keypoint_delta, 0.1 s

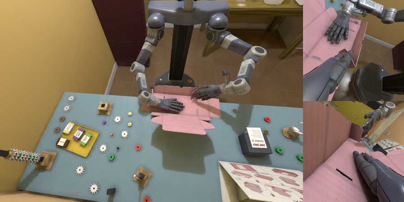R 87 928 458, 36 93 -5, 92 -36 -11, 30, tips 56 104 75, 27 143 97, 4 154 102, -17 145 98, -40 125 83. L 342 791 550, 2 65 76, 85 -41 33, 29, tips 55 -104 74, 26 -141 99, 4 -154 102, -18 -145 97, -40 -122 85. Base. Camera 1641, -5 87 49, 100 6 0

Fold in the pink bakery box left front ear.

R503505499505497502478511506t500500500i499496504m502493508r501499502l500500499 L481512520495489508489495504t500500500i501500500m500500500r500501500 B500500500
